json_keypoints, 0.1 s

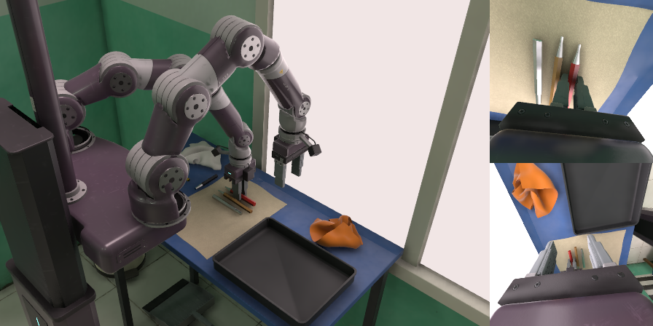R 450 -238 216, -1 0 -100, -100 -1 1, 60. L 484 -25 17, 0 0 -100, 100 1 0, 15. Base. Camera -444 -913 1041, 60 56 -58, 69 -72 1
{"right": {"points": [451.2, -237.9, 335.6, 490.3, -237.3, 215.3, 410.3, -238.0, 215.9]}, "left": {"points": [484.0, -24.8, 136.7, 501.6, -24.6, 16.7, 466.7, -25.1, 16.6]}, "base": [0.0, 0.0, 0.000]}

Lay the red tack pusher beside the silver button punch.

{"right": {"points": [451.0, -237.7, 335.7, 490.2, -237.3, 215.4, 410.2, -237.8, 216.0]}, "left": {"points": [485.8, -24.4, 137.7, 511.0, -24.1, 17.7, 461.0, -24.9, 17.7]}, "base": [0.0, 0.1, 0.000]}
